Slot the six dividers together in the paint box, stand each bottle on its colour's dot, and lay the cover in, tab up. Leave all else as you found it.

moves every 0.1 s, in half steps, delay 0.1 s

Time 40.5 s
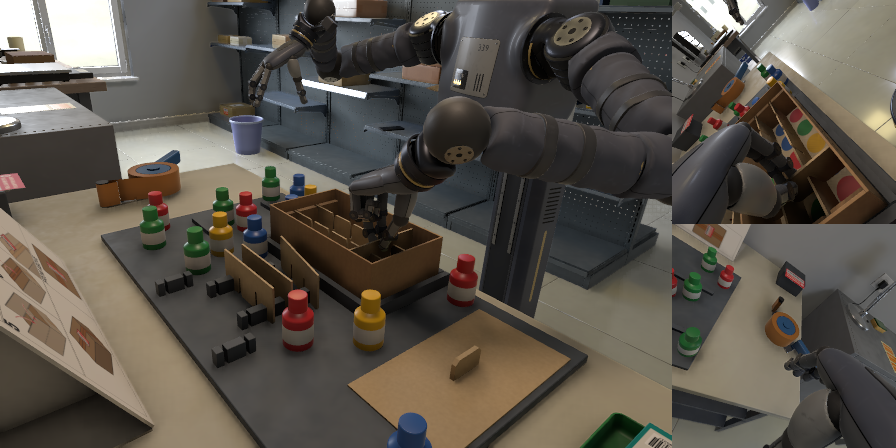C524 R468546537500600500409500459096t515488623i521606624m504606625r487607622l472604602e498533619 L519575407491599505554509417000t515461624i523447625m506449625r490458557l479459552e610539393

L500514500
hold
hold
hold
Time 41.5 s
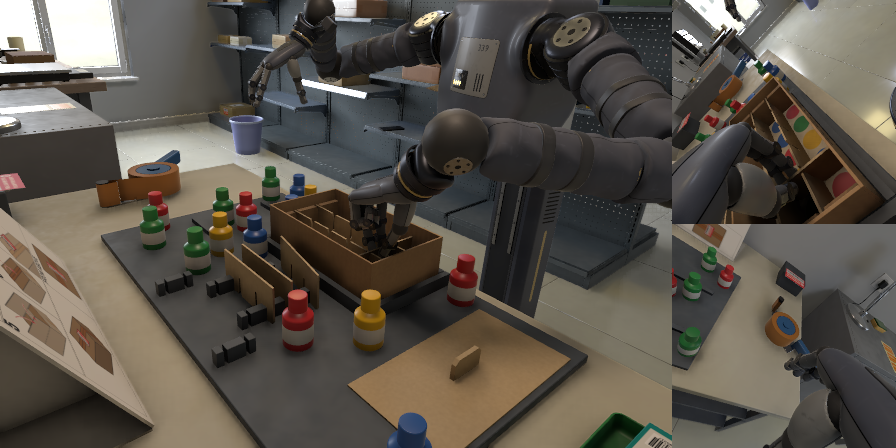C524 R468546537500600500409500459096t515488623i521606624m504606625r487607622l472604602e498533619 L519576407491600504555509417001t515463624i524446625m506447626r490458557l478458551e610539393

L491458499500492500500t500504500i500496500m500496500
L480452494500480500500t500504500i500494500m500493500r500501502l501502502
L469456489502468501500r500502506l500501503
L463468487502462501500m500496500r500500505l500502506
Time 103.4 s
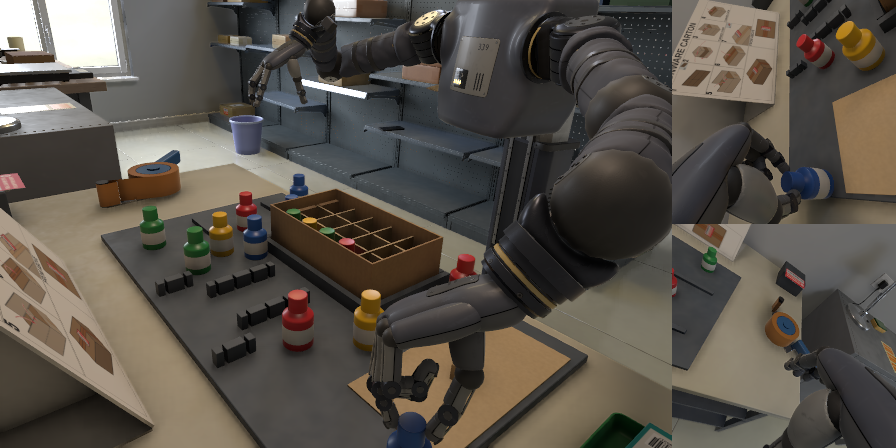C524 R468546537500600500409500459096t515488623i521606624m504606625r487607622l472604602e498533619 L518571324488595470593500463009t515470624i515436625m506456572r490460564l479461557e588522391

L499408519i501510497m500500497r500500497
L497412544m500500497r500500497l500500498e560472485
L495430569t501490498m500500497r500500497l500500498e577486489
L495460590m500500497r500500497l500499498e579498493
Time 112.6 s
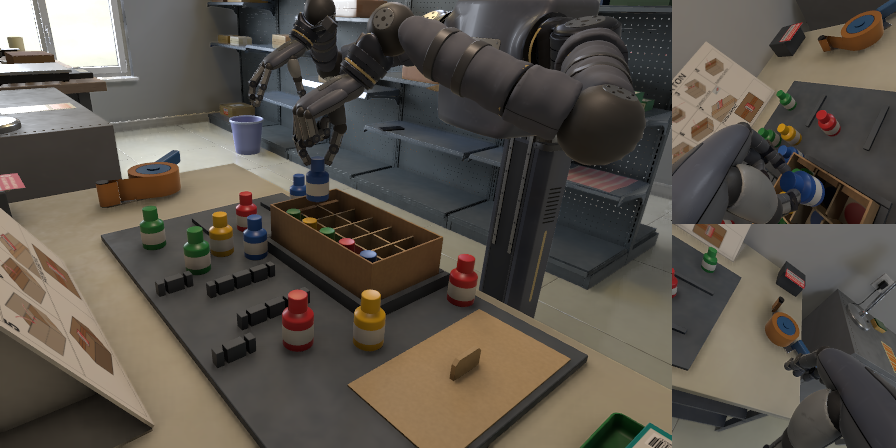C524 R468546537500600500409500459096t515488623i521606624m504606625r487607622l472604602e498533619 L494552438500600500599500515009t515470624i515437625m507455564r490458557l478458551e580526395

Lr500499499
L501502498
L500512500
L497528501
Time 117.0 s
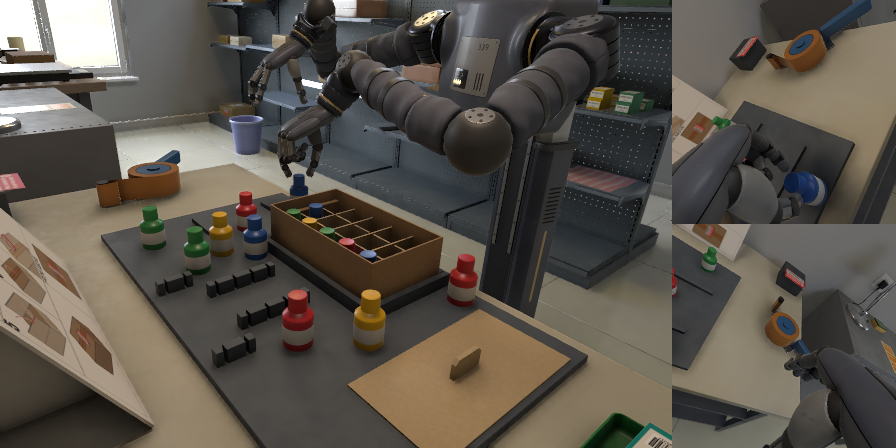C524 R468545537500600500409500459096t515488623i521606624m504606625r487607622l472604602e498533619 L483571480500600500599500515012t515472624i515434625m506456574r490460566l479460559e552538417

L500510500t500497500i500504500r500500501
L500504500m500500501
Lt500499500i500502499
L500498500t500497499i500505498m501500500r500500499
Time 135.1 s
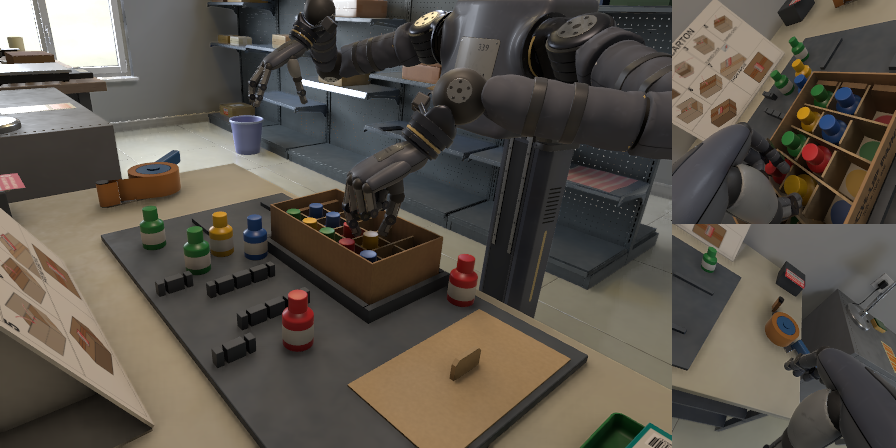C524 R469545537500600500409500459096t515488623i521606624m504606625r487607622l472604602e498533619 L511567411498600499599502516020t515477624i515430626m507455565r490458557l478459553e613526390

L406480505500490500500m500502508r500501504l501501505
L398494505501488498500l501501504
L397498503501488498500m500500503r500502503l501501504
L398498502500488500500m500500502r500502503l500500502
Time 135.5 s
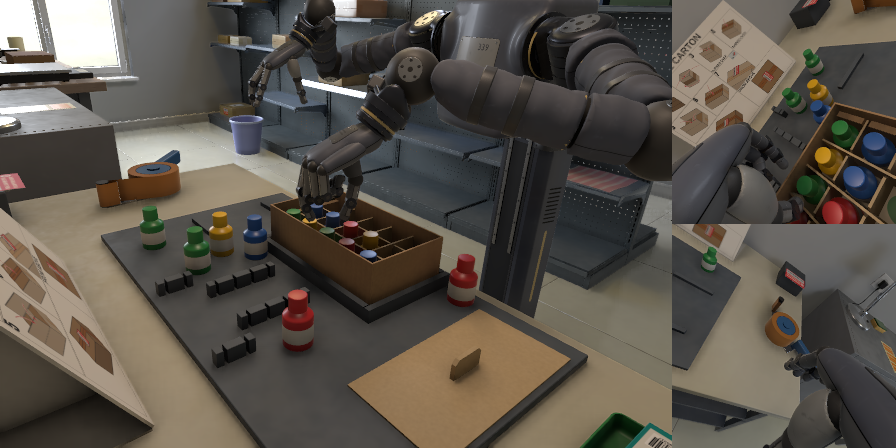C524 R468546537500600500409500459096t515488623i521606624m504606625r487607622l472604602e498533619 L491564412499600500597501524021t515478624i515428626m507457573r490460562l479461558e590531393

L400500503500488500500r500501503l500500502
L397500503499488502500e402496538
L397500503497488501500r500499501
L397500503500488500500r500499501
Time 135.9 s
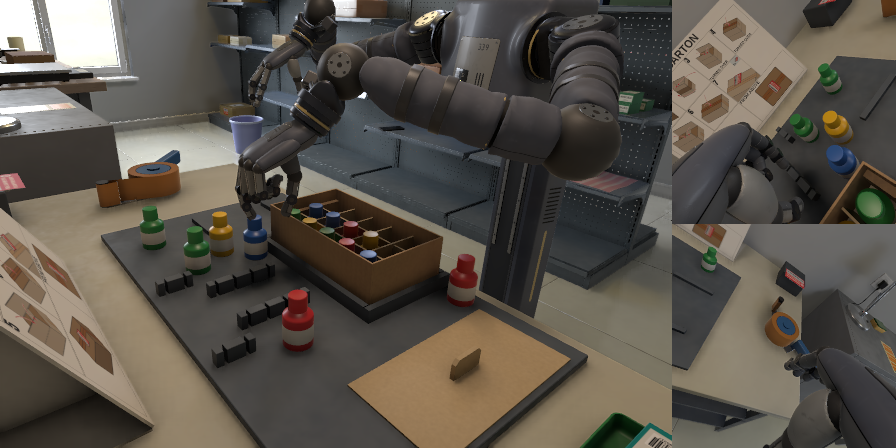C524 R468545537500600500409500459096t515488623i521606624m504606625r487607622l472604602e498533619 L469564413500600500595500532021t515478624i515428626m507457574r490460565l478461560e569531401

L400504503500488500500
L407508503499488502500
L435518500
L468526498499496502500
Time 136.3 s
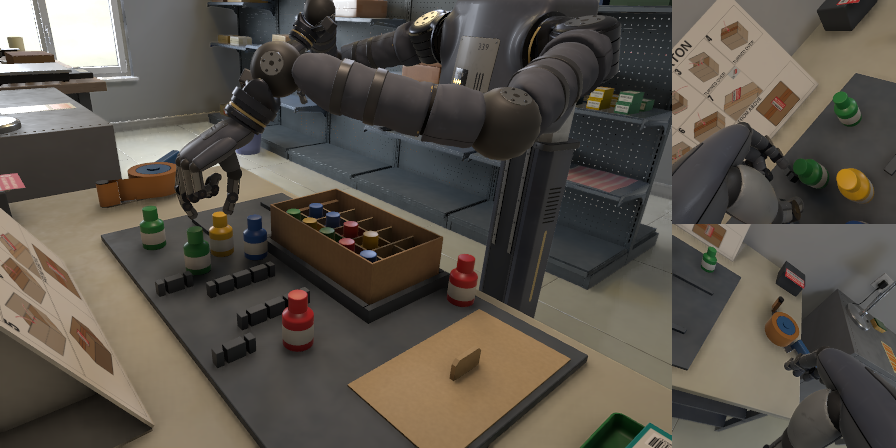C524 R468546537500600500409500459096t515488623i521606624m504606625r487607622l472604602e498533619 L450566414501600500592499539021t515478624i515428626m507457574r490460566l478461560e552529413

L491522496
hold
hold
hold
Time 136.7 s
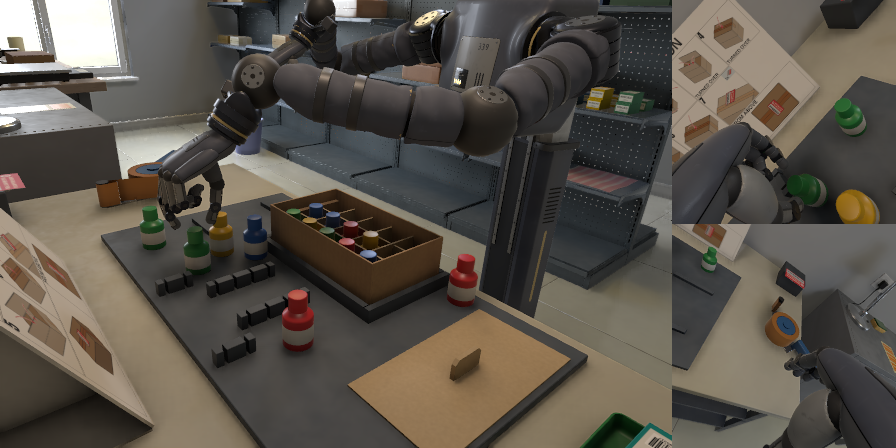C524 R468545537500600500409500459096t515488623i521606624m504606625r487607622l472604602e498533619 L449569413500600500592500540021t515478624i515428626m507457574r490460566l478461560e551530415

L501508498t501496500i500505500
L501518498t500492500i500509500
L501522498t500495499i500505499m500500499l500500499
L500518500t500498500i500503500m500499500
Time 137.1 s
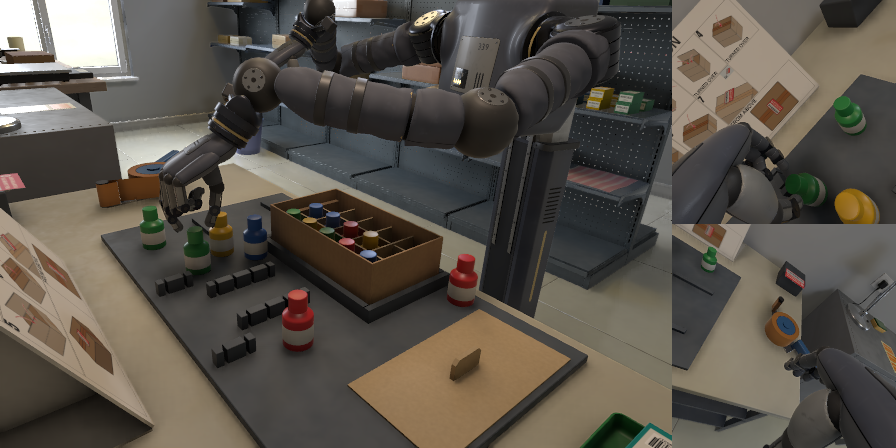C524 R468545537500600500409500459096t515488623i521606624m504606625r487607622l472604602e498533619 L449572413500600500592500540011t515472624i515435625m507457574r490460566l478461560e551531415

L502512501t500497500i500504500
L502504501l501500500
Lt500496500i500501500
L500496500t500497499i500505498
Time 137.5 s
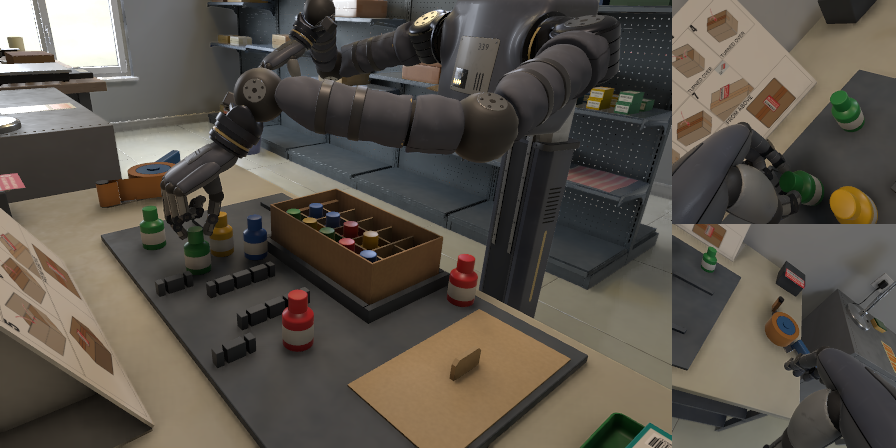C524 R468545537500600500409500459096t515488623i521606624m504606625r487607622l472604602e498533619 L449573413500600500592500540010t515471624i515436626m507456574r490460566l479461559e552532415

L500480500t501493498i502509497m500500498r500500498l500500498
L500458500t501490497i502513496m500500497r500500497
L508426498500498500500t501489497i502511497m500500497r500500497l501500497e502464487
L522408496500494500500m500500497r500500497e508454477
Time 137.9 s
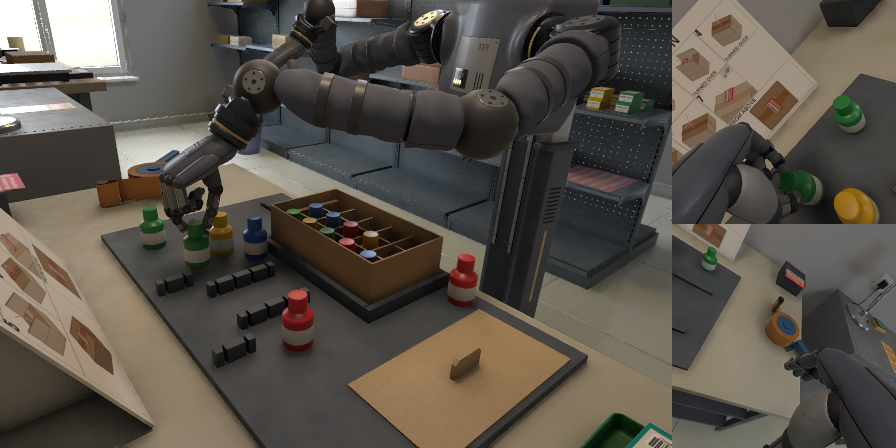C524 R468546537500600500409500459096t515488623i521606624m504606625r487607622l472604602e498533619 L450565413500600500591500540009t515471624i516438625m507456571r490460563l479461557e551528414

L550410493500488500500m500500497r500500497l501500498e529466464
L577432489500482500500m500500497r500500497l500500498
L597460485500476500500
L605484483501472498500m500500497r500499497l500500498
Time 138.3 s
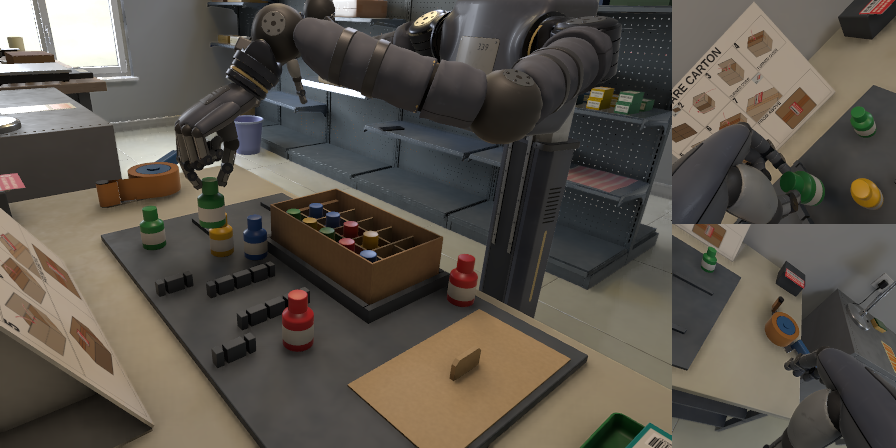C524 R468545537500600500409500459096t515488623i521606624m504606625r487607622l472604602e498533619 L464550411499600499586501551009t515471624i516438625m507456568r490460560l479461554e561524404

L609498484501472498500
L610502482501472498500m500500497l500499498
L610502482501472498500m500500497r499499498e578500463
L612500483501472498500
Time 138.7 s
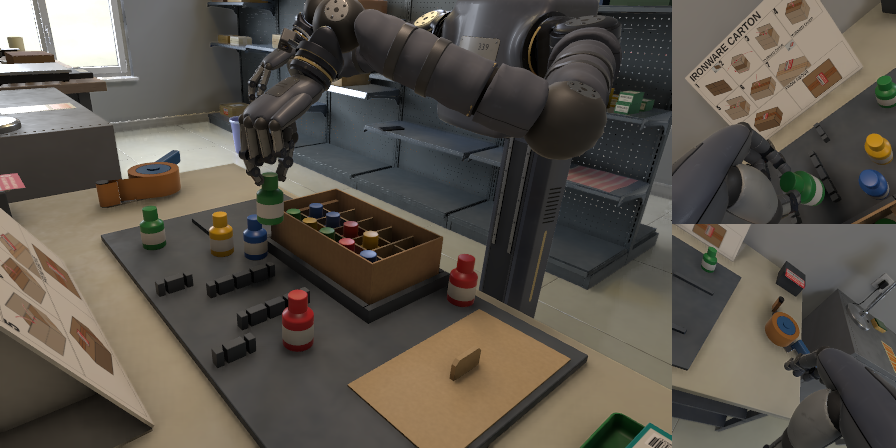C524 R468546537500600500409500459096t515488623i521606624m504606625r487607622l472604602e498533619 L484549408499600500575501566009t515471624i516438625m507456565r490459558l479460552e577526396

L612500483501472498500
L611502485501472498500m500499499r500498499l500499499
L609502484501472498500
L604504485501472498500
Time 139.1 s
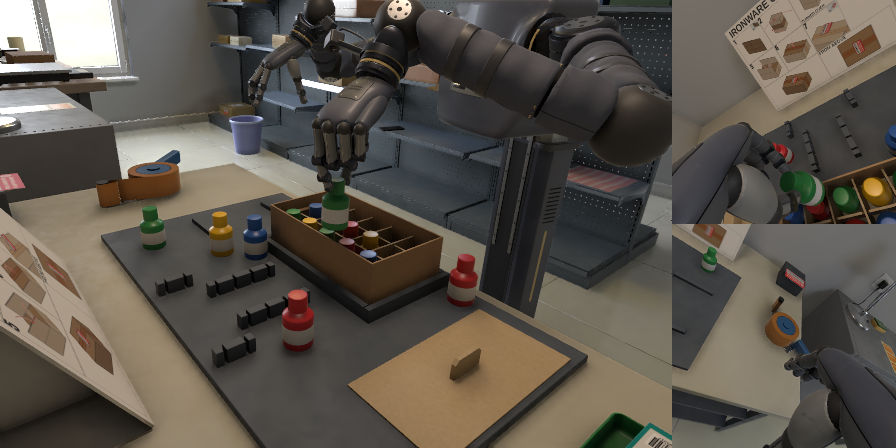C524 R468545537500600500409500459096t515488623i521606624m504606625r487607622l472604602e498533619 L510549404499600500558501582009t515471624i516438625m507455563r490457556l478459551e595525390

L578510487501478498500
L549516492501488498500
L522512496
L506506499499498497500
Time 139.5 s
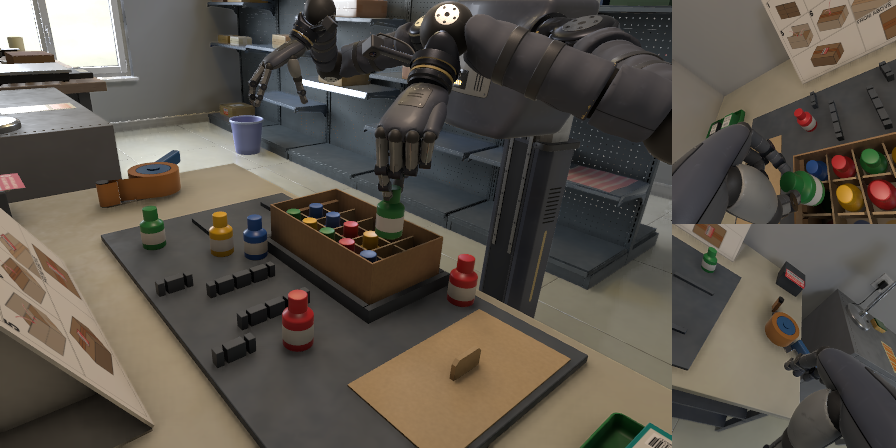C524 R468545537500600500409500459096t515488623i521606624m504606625r487607622l472604602e498533619 L522551402499600500549500587009t515471624i516438625m507455562r490457556l478459551e605524389

hold
L499500502
L500502500
L501514498
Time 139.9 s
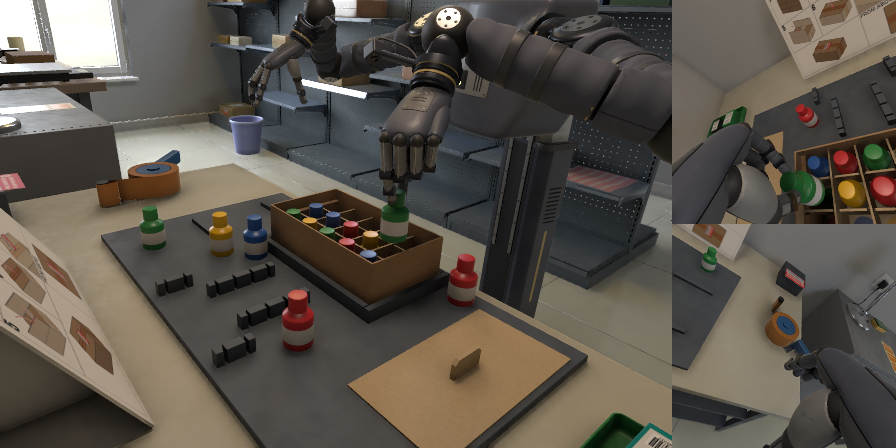C524 R468546537500600500409500459096t515488623i521606624m504606625r487607622l472604602e498533619 L522552402500600500549500587009t515471624i516438625m507455562r490457556l478459551e605524389

L501532498t502489497
L501552498e513508502
L500568500e519512501
L500572500
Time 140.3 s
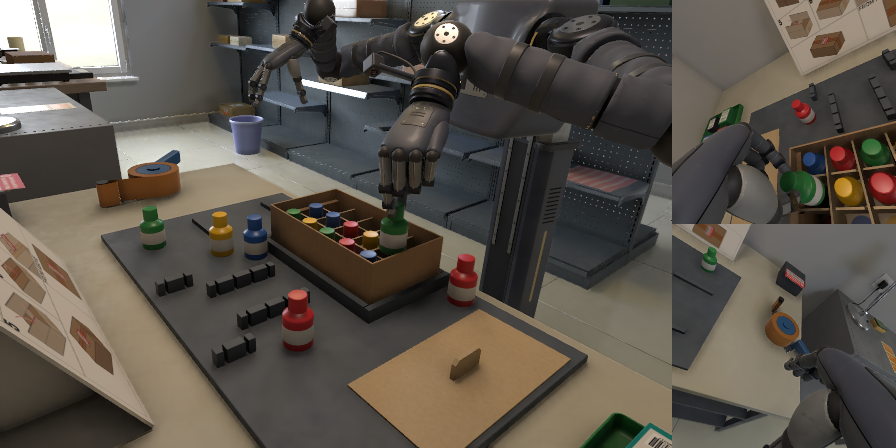C524 R468545537500600500409500459096t515488623i521606624m504606625r487607622l472604602e498533619 L522560402500600500549500587009t515470624i516438625m507455562r490457556l478459551e607526389

L500566500
L500544500
L502524501
L502508501
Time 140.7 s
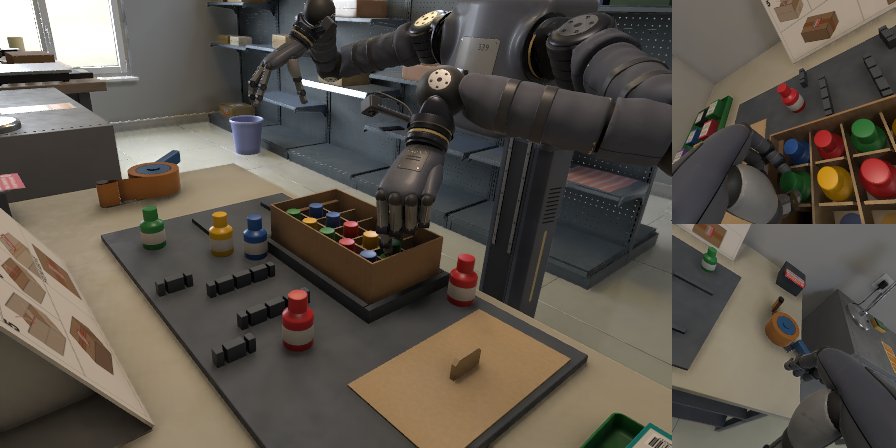C524 R468546537500600500409500459096t515488623i521606624m504606625r487607622l472604602e498533619 L522572402500600500549500587009t516470624i516438625m507455562r490457556l478459551e608529390

hold
L500504500
hold
hold
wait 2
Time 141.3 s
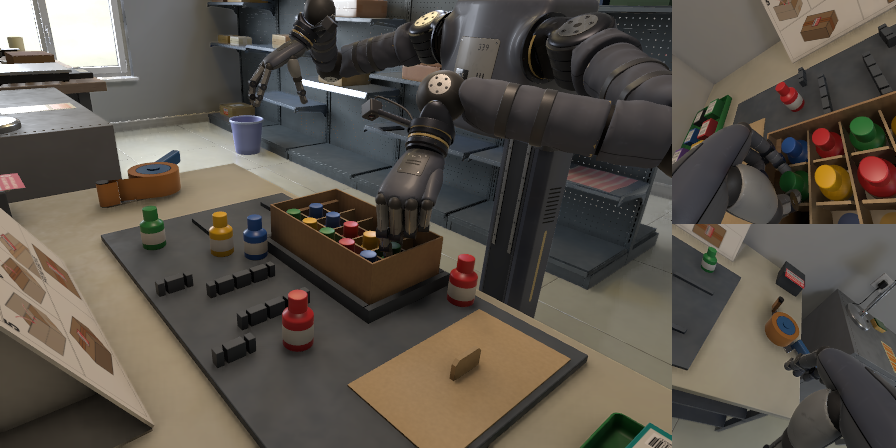C524 R468546537500600500409500459096t515488623i521606624m504606625r487607622l472604602e498533619 L522572402500600499549500587010t515471624i515437626m507455562r490457556l478459551e609530390

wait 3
L500502500t501493498i500507498
Lt500498500i500502500
L500500500t500501500i500499500
L500496500t500502500i500498500
L500482500t500503500i500497500
L494466494502502501500t500504500i500495500m500500501
L476460472506510506500t500505500i500493500m500501505r500501502l501502503
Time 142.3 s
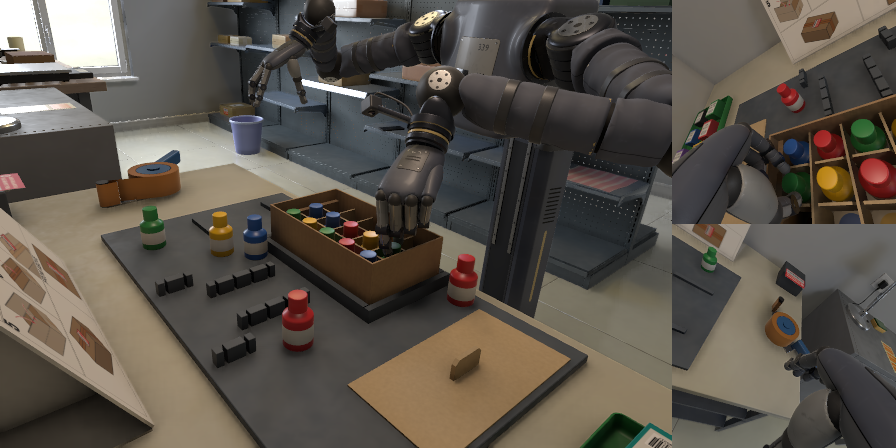C524 R468545537500600500409500459096t515488623i521606624m504606625r487607622l472604602e498533619 L522569401500600500549500587015t515474624i515433625m507455563r490457556l478459551e608529390

L453466447511518512500t500504500m500501506r500502506l501502505
L438480430513522516500m499500506r500501504l500501504
L431492423515526517500m499500506r500503504l500500502
L427500422514526519500t500501500m500501505r500502504l500500502
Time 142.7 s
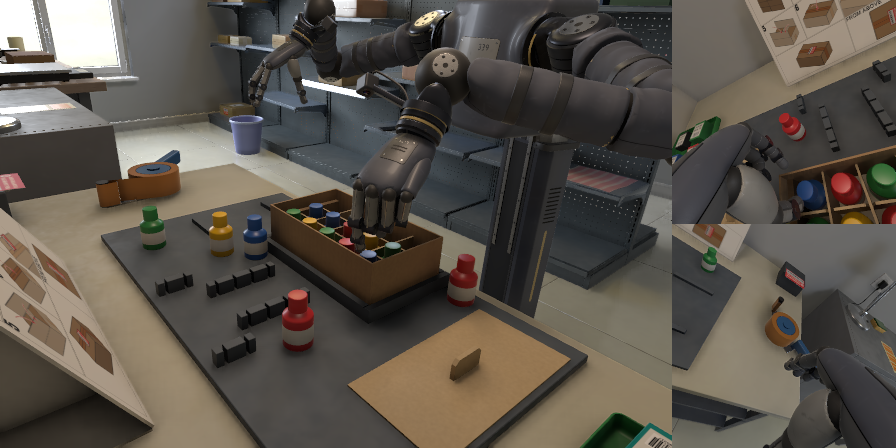C524 R468545537500600500409500459096t515488623i521606624m504606625r487607622l472604602e498533619 L508564386490599512564497577021t515478624i515428625m506456572r490460562l478460556e609527390

L427500422514526519500e473504501
L428504424514526519500m500500502l500500502
L433508427512524518500r500499502l500500502
L454522450508516513500
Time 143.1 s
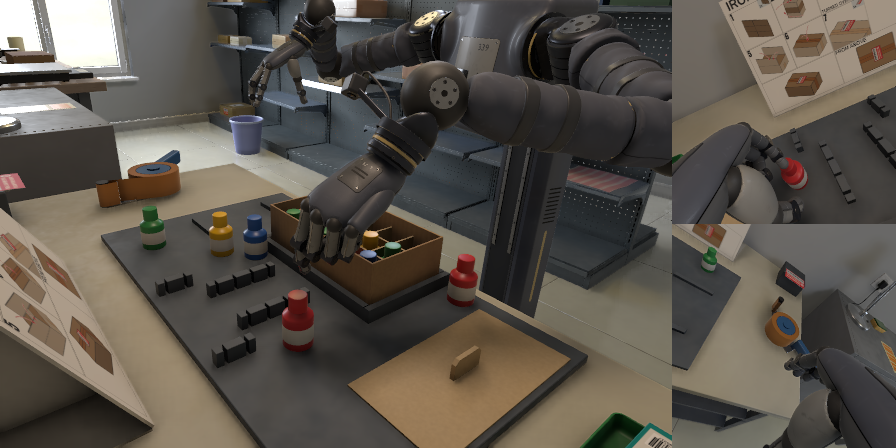C524 R468545537500600500409500459096t515488623i521606624m504606625r487607622l472604602e498533619 L495565373482596523576498565021t515478624i515428625m506456574r490460565l478461558e601529390

L476528475504508508500
L491522492l501500501
hold
hold
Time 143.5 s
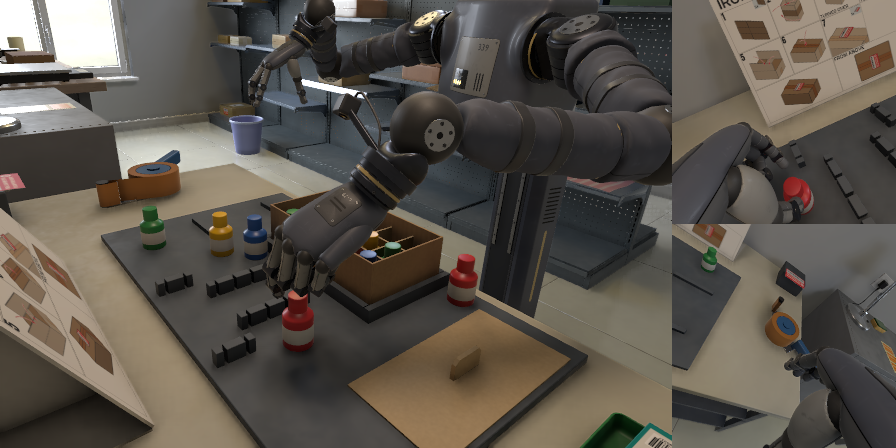C524 R468545537500600500409500459096t515488623i521606624m504606625r487607622l472604602e498533619 L491569370480595526578500562021t515479624i515428625m506456574r490460566l479461559e598531391

hold
L500510500t500492500i500508500
L502518501t500498500i500502500
L502522501t500494499i500507499m500500499r500500499l500500499
L500518500t500497500i500505500m500500501r499500500l500501500
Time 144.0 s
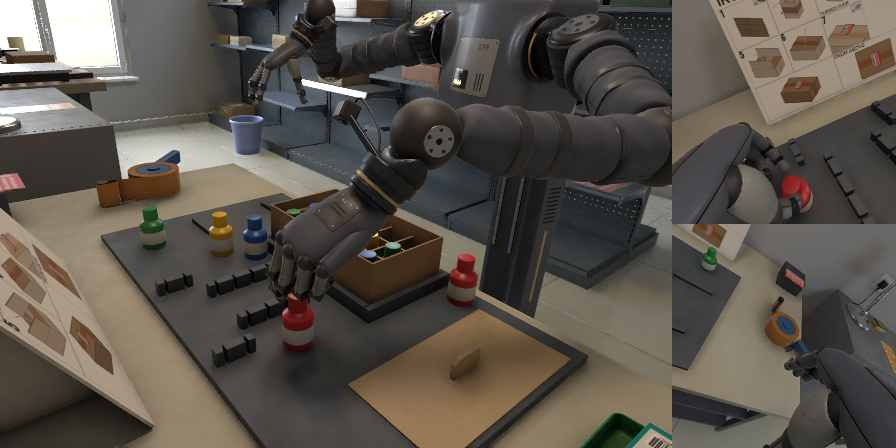C524 R468545537500600500409500459096t515488623i521606624m504606625r487607622l472604602e498533619 L491572370480595526578500563015t515474624i516432625m506456574r490460566l479461559e598532391

L500510500m500500501r500500501
L500504500t500498501i500504500r500500501l500500501
Lt500500501i499500500
L500498500t500497499i500505499m500500499r500500499
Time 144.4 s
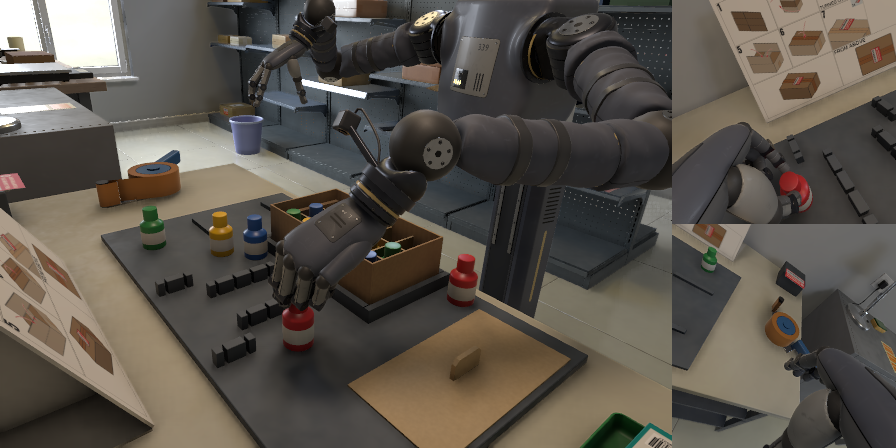C524 R468545537500600500409500459096t515488623i521606624m504606625r487607622l472604602e498533619 L491573370480595525578500563011t515472625i515436626m506456575r490460566l479461560e598533392

L500480500t500492498i501509498m500500497r500500497l500500498
L501456503500502500500t501489496i502512496l501500497
L501424510500504500500m500500497r500500497
L504404522500508500500t501488497i502512497m500500497r500500497l501499497
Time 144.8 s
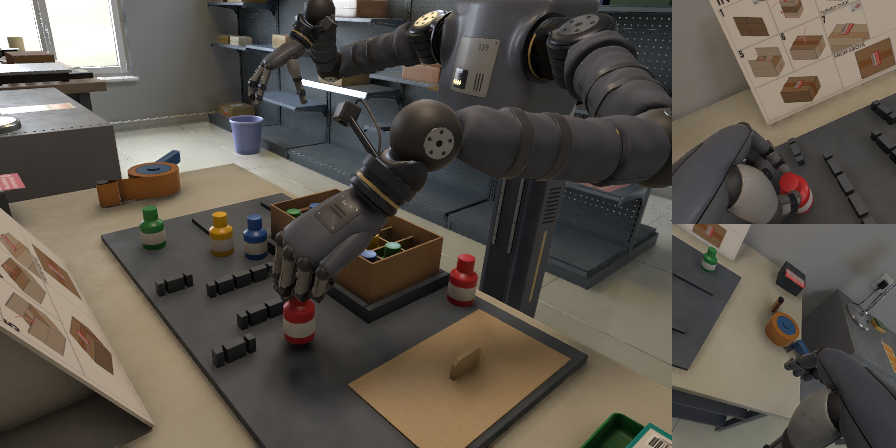C524 R468546537500600500409500459096t515488623i521606624m504606625r487607622l472604602e498533619 L491567370480595526579500562009t515471624i515438625m506456572r490460564l479461558e598530391

L507410550500518500500i502511497m500500497r500500497
L511434577500528500500m500500497r500500497l500500498e512474493
L514464598500534500500m500500497r500500497l500500498e515486496
L516484606500538500500
